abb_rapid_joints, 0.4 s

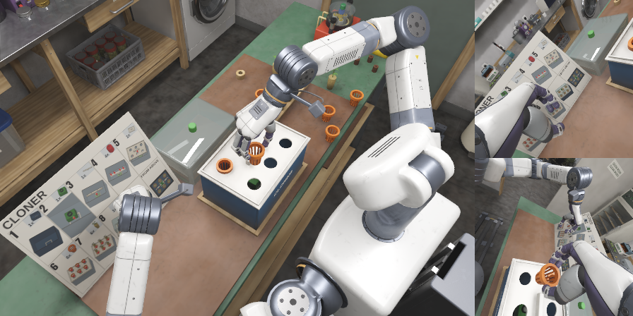R joints 131 35 -95 114 127 -57 1, 378 9 310, 0 0 -100, 22 98 0, 41, tips 15 18 124, 24 73 125, 6 74 125, -10 43 56, -22 42 51. L joints 77 72 -49 124 82 -88 35, 468 289 218, -2 1 -100, -97 24 3, 28, tips 15 -25 125, 23 -69 125, 7 -68 125, -10 -40 66, -21 -39 59. Torso joints 644. Base. Camera 37 406 1022, 41 -40 -82, -71 -71 -1
T_ROB_R: MoveAbsJ [130.7,35.3,-95.1,113.8,127.0,-56.9,0.9], vmax, fine, tool0;
T_ROB_R: g_MoveTo 41.1;
T_ROB_R: Set_thumb [14.9,17.5,124.2];
T_ROB_R: Set_index [23.7,73.4,125.2];
T_ROB_R: Set_middle [6.3,73.7,124.9];
T_ROB_R: Set_ring [-10.1,43.3,55.7];
T_ROB_R: Set_little [-21.9,41.9,51.0];
T_ROB_L: MoveAbsJ [77.2,72.0,-48.9,123.6,81.6,-87.6,35.0], vmax, fine, tool0;
T_ROB_L: g_MoveTo 28.5;
T_ROB_L: Set_thumb [15.2,-24.8,124.7];
T_ROB_L: Set_index [23.4,-68.5,125.0];
T_ROB_L: Set_middle [6.7,-68.2,125.2];
T_ROB_L: Set_ring [-9.8,-40.3,65.9];
T_ROB_L: Set_little [-21.4,-39.4,59.5];
Set_torso [644.0];
Set_base [0.0,0.0,0.0];

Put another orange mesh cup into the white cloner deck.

T_ROB_R: MoveAbsJ [126.1,34.7,-101.0,122.9,117.3,-46.6,5.0], vmax, fine, tool0;
T_ROB_R: g_MoveTo 26.5;
T_ROB_R: Set_thumb [15.1,25.7,123.1];
T_ROB_R: Set_index [23.1,68.6,124.4];
T_ROB_R: Set_middle [6.3,69.2,123.8];
T_ROB_R: Set_ring [-10.3,43.6,55.5];
T_ROB_R: Set_little [-21.5,41.9,51.0];
T_ROB_L: MoveAbsJ [77.1,72.2,-48.9,123.7,81.7,-87.4,35.0], vmax, fine, tool0;
T_ROB_L: g_MoveTo 28.3;
T_ROB_L: Set_thumb [15.1,-25.0,124.7];
T_ROB_L: Set_index [23.4,-68.3,125.0];
T_ROB_L: Set_middle [6.6,-68.9,125.2];
T_ROB_L: Set_ring [-9.8,-40.4,65.5];
T_ROB_L: Set_little [-21.0,-39.4,59.6];
Set_base [0.0,-0.2,0.0];
